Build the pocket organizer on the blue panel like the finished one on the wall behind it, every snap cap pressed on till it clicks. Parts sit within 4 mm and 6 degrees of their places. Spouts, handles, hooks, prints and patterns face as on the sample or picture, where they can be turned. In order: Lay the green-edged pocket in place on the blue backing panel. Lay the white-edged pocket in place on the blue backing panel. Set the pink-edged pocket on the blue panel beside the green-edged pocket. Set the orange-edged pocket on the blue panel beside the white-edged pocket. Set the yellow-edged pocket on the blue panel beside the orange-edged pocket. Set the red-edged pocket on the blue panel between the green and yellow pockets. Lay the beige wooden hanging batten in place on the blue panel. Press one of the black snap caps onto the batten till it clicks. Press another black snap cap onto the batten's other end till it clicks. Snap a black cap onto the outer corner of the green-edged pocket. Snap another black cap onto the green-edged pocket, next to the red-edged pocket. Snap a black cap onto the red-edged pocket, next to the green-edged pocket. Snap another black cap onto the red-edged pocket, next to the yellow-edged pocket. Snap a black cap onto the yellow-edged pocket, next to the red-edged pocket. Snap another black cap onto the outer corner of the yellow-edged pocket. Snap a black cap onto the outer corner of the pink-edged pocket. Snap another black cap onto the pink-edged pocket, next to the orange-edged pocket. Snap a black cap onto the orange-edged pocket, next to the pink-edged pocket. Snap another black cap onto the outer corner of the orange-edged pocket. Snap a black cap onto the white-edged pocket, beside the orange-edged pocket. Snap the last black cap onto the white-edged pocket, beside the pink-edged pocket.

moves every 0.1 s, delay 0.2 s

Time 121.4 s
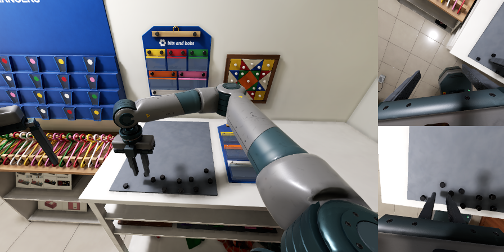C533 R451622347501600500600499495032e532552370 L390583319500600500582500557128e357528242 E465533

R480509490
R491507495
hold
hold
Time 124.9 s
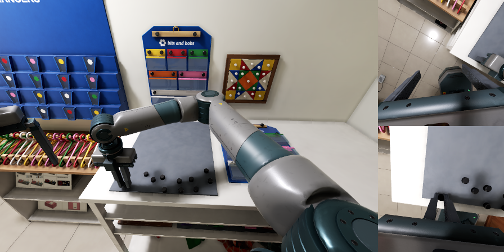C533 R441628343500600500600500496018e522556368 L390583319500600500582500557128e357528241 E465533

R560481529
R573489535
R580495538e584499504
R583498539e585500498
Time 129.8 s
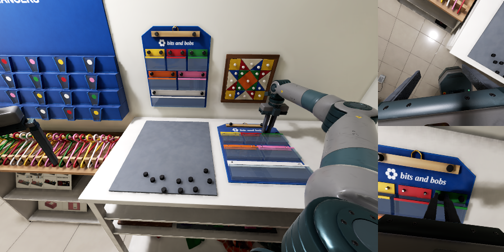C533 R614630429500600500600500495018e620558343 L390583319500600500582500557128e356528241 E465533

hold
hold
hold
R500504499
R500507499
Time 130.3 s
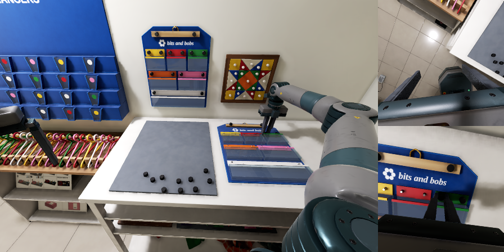C533 R614631429500600500600500495018e619558344 L390583319500600500582500557128e356528242 E465533

R500511499
R500514499
R500515499
R500514499
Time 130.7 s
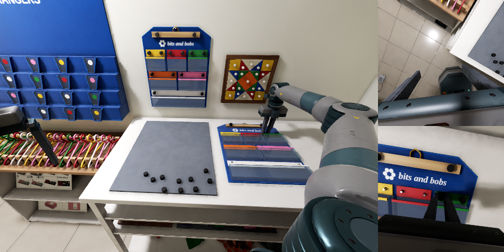C533 R614632430500600501600500495018e620559345 L390583319500600500582500557128e356528243 E465533

R500508499
R500502499
R500499499
R500497499
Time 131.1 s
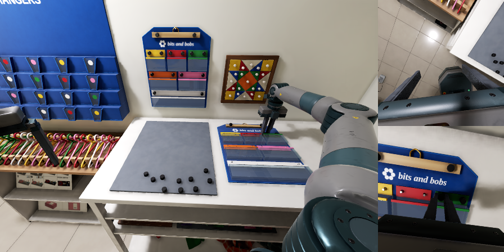C533 R614632430500600501600500495018e619559345 L390583319500600500582500557128e356528243 E465533

hold
hold
hold
R500497499500500500511
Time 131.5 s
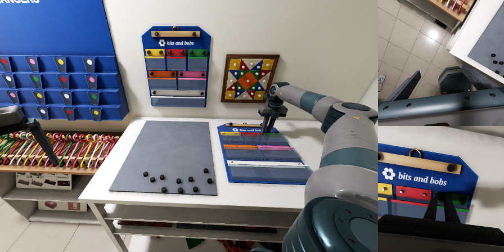C533 R614632429500600500600500496018e619558344 L390583319500600500582500557128e356528241 E465533

hold
hold
hold
R500497498
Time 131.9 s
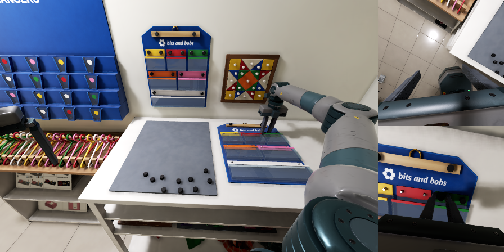C533 R614631429500600500600500496029e619558344 L390583319500600500582500557128e356528241 E465533

R499492498
R498485498
R490477494
R478472489
R459475480
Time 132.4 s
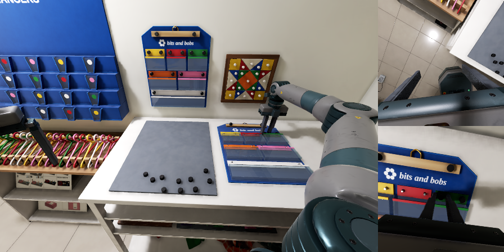C533 R613629429500600500600500496029e620558343 L390583319500600500582500557128e356528241 E465533

R442481472500500500503
R429489466
R424495462
R421498461
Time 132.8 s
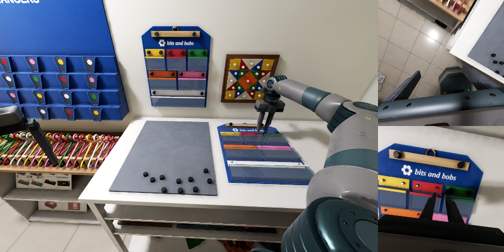C533 R599622423500600500600500496032e623557340 L390583319500600500582500557128e356528241 E465533

R419499461
R418499461e485497514 Le501500502
R418499460
R418499460
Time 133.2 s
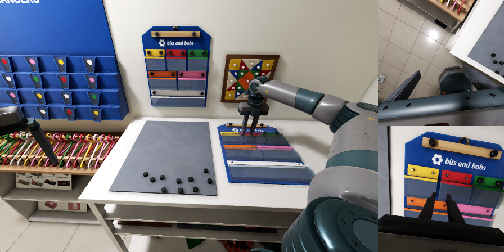C533 R573621411501600501600499496032e622557341 L390583319500600500582500557128e356528241 E465533

R419500460
R418500460
R419500461e458497530
R419499461e451495532
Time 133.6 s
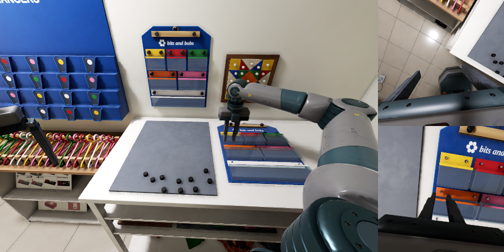C533 R547621398501600501600499496032e613556349 L390583319500600500582500557128e356528241 E465533

R419499461
R419498461
R420499460
R420499460
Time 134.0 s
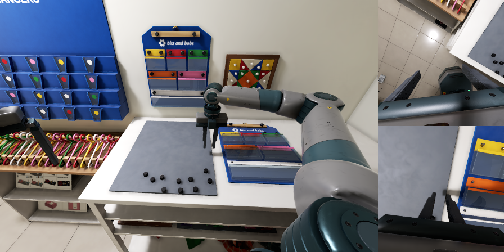C533 R520621386501600500600499496032e597554359 L390583319500600500582500557128e356528241 E465533

R420499461e426498525
R419499461e423496521 Le500503502
R420499461e421496517
R425501463e423499511 Le500505502
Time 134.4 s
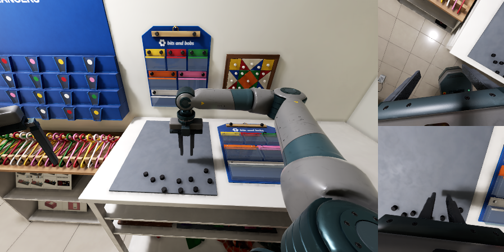C533 R493621374501600500600499496032e574554368 L390583319500600500582500557128e356528241 E465533

R432501466e427499506
R444505472e439503503
R455506478
R470508485
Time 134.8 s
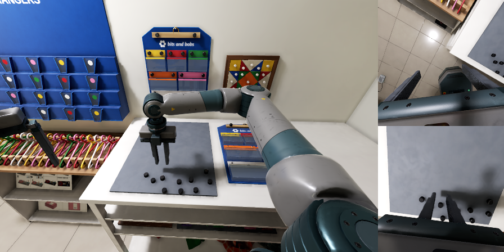C533 R468622362501600500600499496032e550553371 L390583319500600500582500557128e357528242 E465533

R482510490
R492507495
hold
hold
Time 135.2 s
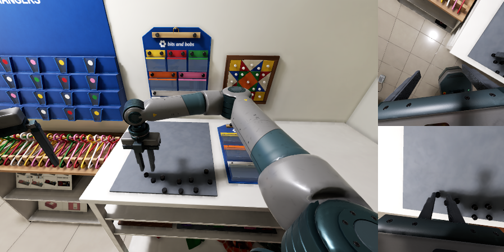C533 R458626358501600500600499496032e541556371 L390584319500600500582500557128e356529242 E465533

hold
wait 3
R502500500
hold
hold
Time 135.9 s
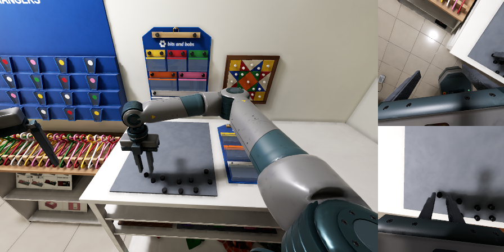C533 R458626358500600500600500496032e542556371 L390584319500600500582500557128e356529241 E465533

hold
hold
R499502498
R498506498
R496511497
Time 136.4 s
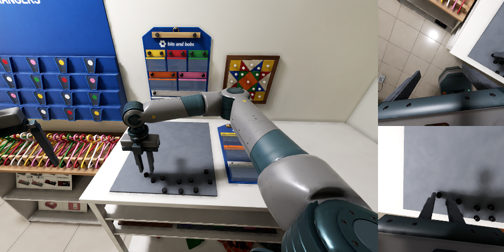C533 R458627358500600500600500496032e542556371 L390584319500600500582500557128e356529241 E465533

R496515497
R497514498
R499511499
R500506499
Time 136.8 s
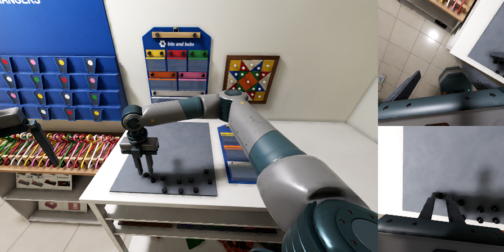C533 R457631357500600500600500496032e540559371 L390584319500600500582500557128e356529241 E465533

hold
hold
R501499499500500500468
hold
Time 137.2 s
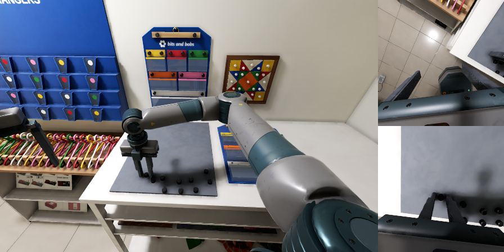C533 R456633357500600500600500496032e540560371 L390584319500600500582500557128e356529241 E465533

hold
hold
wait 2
R500492499
R502485500
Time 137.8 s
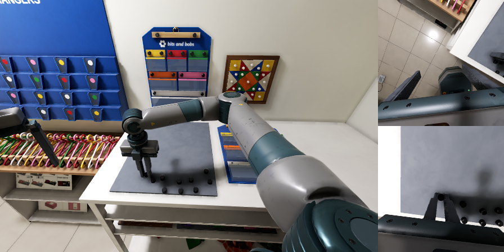C533 R457633357500600500600500496018e540560371 L390584319500600500582500557128e356529241 E465533

R510475504
R522471510
R541473519
R559481527
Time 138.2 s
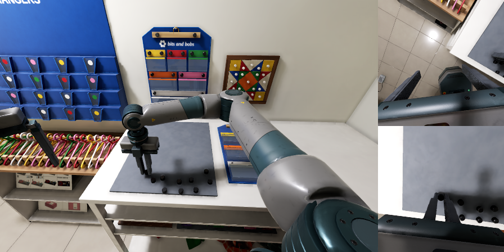C533 R459626358500600500600500496018e543557371 L390584319500600500582500557128e357529241 E465533

R572489534e572495495
R579495537e578496490
R581497538
R581498538
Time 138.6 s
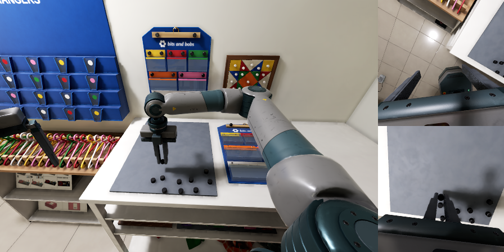C533 R480622369499600500600501496018e566554370 L390584319500600500582500557128e356529241 E465533

R581498538
R582499538
R582499539
R582499539501501499500e555502472
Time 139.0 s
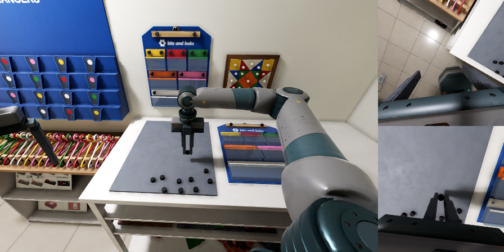C533 R507621381500600499600500496018e591554362 L390583319500600500582500557128e356528241 E465533

R581499538e549498471
R581499538
R581499538
R581498538
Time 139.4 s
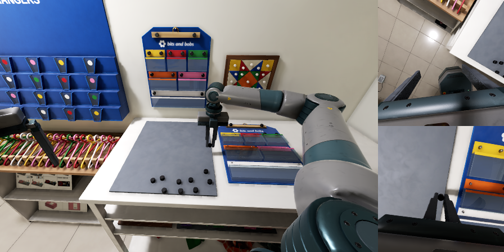C533 R534622395500600500600500495018e609555352 L390584319500600500582500557128e356529242 E465533

R582498538
R582498538
R582498538
R581499538
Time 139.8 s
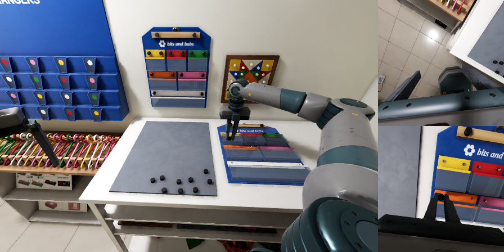C533 R562621408500600500600500495018e619556344 L390584319500600500582500557128e356529241 E465533

R576499536
R570499533
R558500528
R547502523
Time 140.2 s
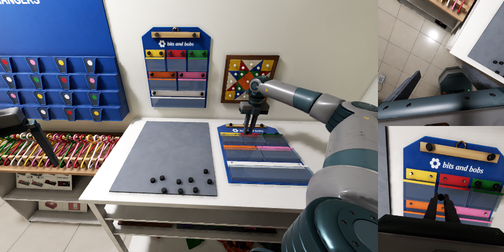C533 R588622420499600499600500495018e622557342 L390584319500600500582500557128e356529241 E465533

R531503517
R519504512
R509503506
hold
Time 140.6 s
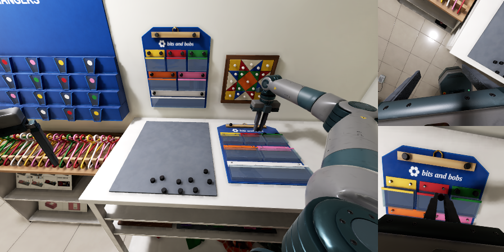C533 R601623426500600500600500495018e620557343 L390584319500600500582500557128e356529241 E465533

hold
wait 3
R498498499
hold
R498498498
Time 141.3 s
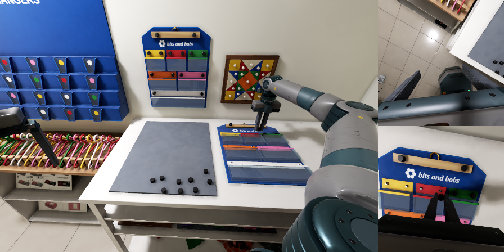C533 R602624427500600500600500495018e620557343 L390584319500600500582500557128e356529241 E465533

Re497496503
hold
hold
hold
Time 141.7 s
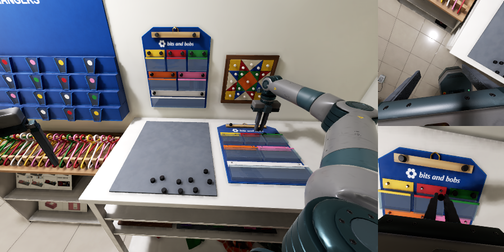C533 R601624427500600500600500495018e620557343 L390584319500600500582500557128e356529241 E465533

R500502501
R500507503
R500512505
R500514505
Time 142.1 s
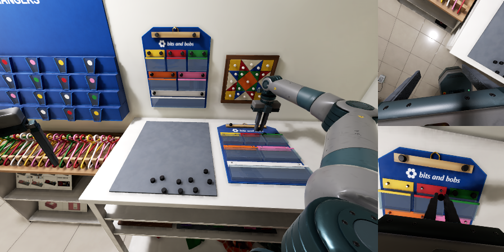C533 R601624427500600500600500495018e619557344 L390584319500600500582500557128e356529241 E465533

R500514503
R500513501
R500511500
R500509499
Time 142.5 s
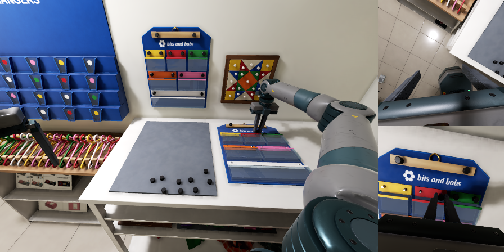C533 R601629429500600500600500495018e618558345 L390584319500600500582500557128e356529241 E465533

R500506499
R500503499
hold
hold
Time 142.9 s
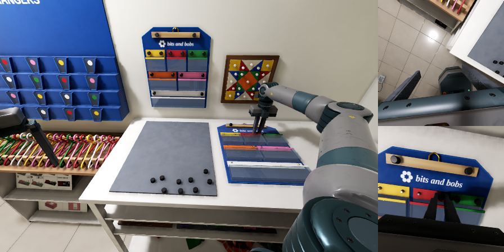C533 R601632429500600500600500495018e617559346 L390584319500600500582500557128e356529241 E465533

R500504499
R500507499
R500511499
R500514499
hold
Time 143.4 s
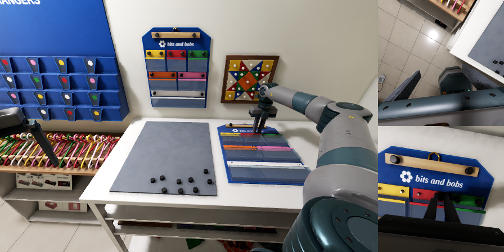C533 R601633430500600501600500495018e617559346 L390584319500600500582500557128e356529242 E465533

hold
R500509499
R500503499
R500500499
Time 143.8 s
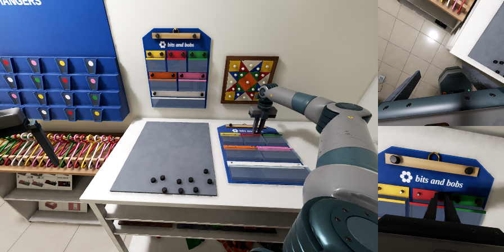C533 R602633431500600501600500495018e618559347 L390584319500600500582500557128e356529243 E465533

R500498499
R500497499
hold
hold
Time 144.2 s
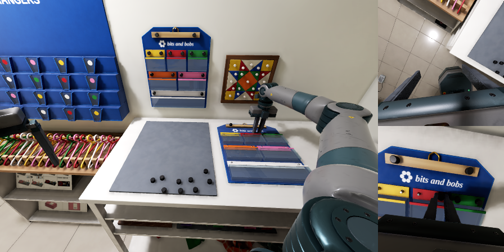C533 R601633429500600500600500495018e617559346 L390584319500600500582500557128e356529242 E465533

hold
hold
R500496499
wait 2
R500496499500500500511
hold
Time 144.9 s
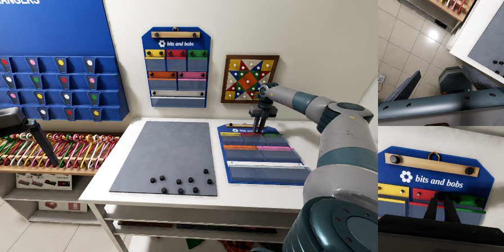C533 R601633429500600500600500495018e617559345 L390584319500600500582500557128e356529241 E465533

hold
hold
R500496499
R500490499
R496481496
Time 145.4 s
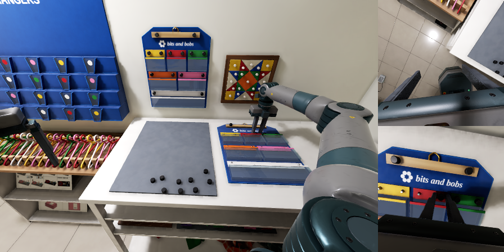C533 R601632429500600500600500495029e617559345 L390584319500600500582500557128e356529241 E465533

R489472491
R477471481
R461478469
R447487459500500500503
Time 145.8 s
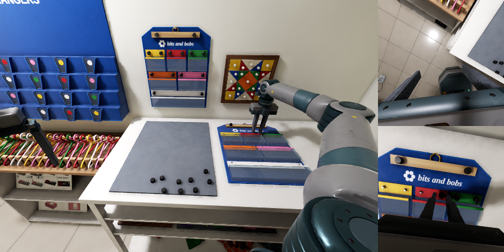C533 R599626428500600500600500495029e619557344 L390584319500600500582500557128e356529241 E465533

R438493452
R433497448e505498495
R431499446e501498499
R430499445e495497505 Le501500502
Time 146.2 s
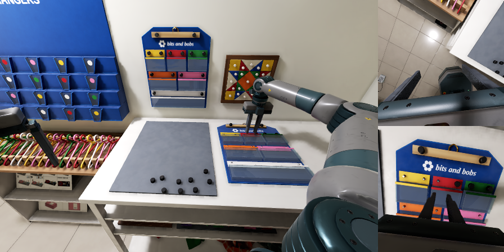C533 R582622416501600501600499495032e623557340 L390584319500600500582500557128e356529242 E465533

R429500445
R429499445
R429499445
R429499445
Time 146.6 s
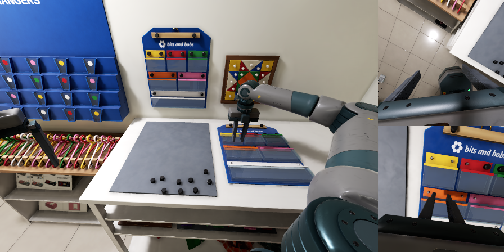C533 R559622399501600501600499495032e622557342 L390584319500600500582500557128e356529242 E465533

R430499445e466497526
R429499445e461496530
R429499446e455495532
R429499446
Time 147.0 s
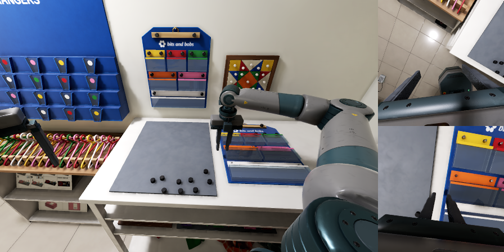C533 R536622381501600501600499495032e612556350 L390584319500600500582500557128e356529242 E465533

R430499446
R430499445
R430499445
R433499448e423496527
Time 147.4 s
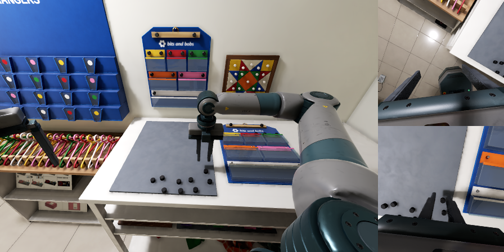C533 R512621364501600501600499495032e594555361 L390584319500600500582500557128e356529242 E465533

R438500451
R447502458
R456506465
R468509475
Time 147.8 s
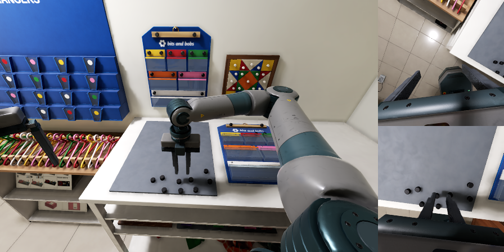C533 R490621348501600501600499495032e569553369 L390583319500600500582500557128e356528242 E465533

R480511484
R490509491
hold
hold
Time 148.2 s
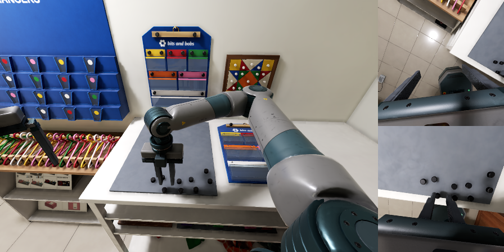C533 R480624340501600500600499495032e558555371 L390583319500600500582500557128e357528242 E465533

hold
R500499499
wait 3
R501499499
hold
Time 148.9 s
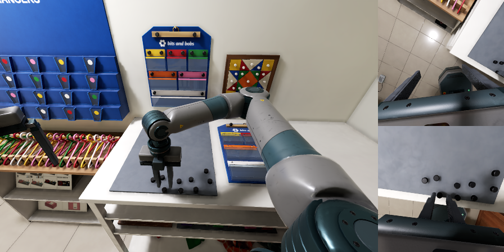C533 R479625339500600500600500495032e558556371 L390583319500600500582500557128e356528242 E465533

hold
R500503499
R499507498
R498513497
R498517496
R498516497
R499512498
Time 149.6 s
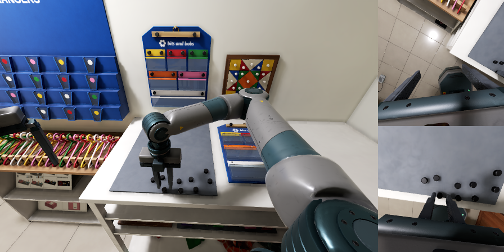C533 R479628339500600500600500495032e557558371 L390583319500600500582500557128e356528242 E465533

R500506499
hold
hold
R500499499500499500468
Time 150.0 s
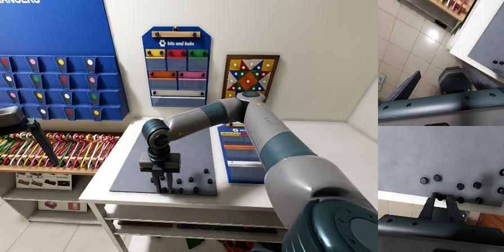C533 R479632338500600500600500495032e556560371 L390583319500600500582500557128e356528241 E465533

R500499499
hold
hold
hold
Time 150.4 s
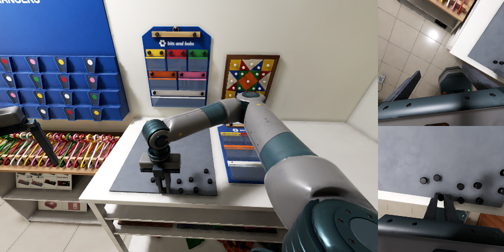C533 R478632338500600500600500496018e556560371 L390583319500600500582500557128e356528242 E465533

hold
R500493499
R502486500
R508477505
R517472513e524481498
R532474526
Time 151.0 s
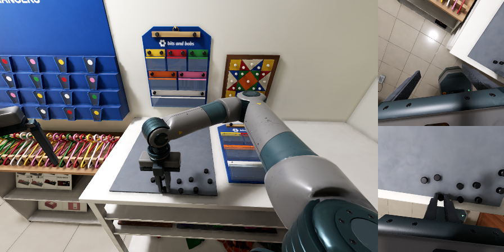C533 R479629339500600500600500496018e557558371 L390583319500600500582500557128e356528241 E465533

R546480539
R557488548
R563494554
R566497555
